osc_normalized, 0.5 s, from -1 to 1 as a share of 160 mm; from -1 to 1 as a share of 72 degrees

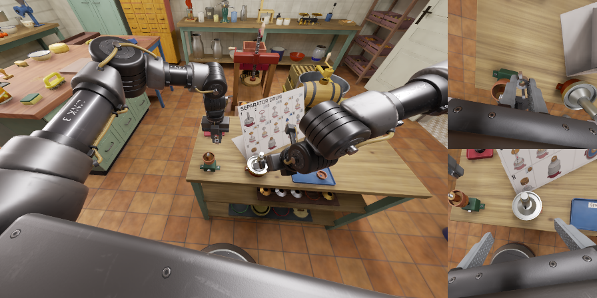R 453 -98 203, 46 20 -87, 41 -91 0, 110. L 579 132 143, 0 -1 -100, 12 -99 1, 19. Base. Camera 126 14 647, 62 12 -77, 18 -98 0

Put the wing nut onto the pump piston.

[0.000, 0.000, 0.000, 0.000, 0.000, 0.000, -1.00, -0.363, 0.149, -0.002, 0.000, -0.002, 0.168, 1.00, 0.000, 0.000, 0.000]
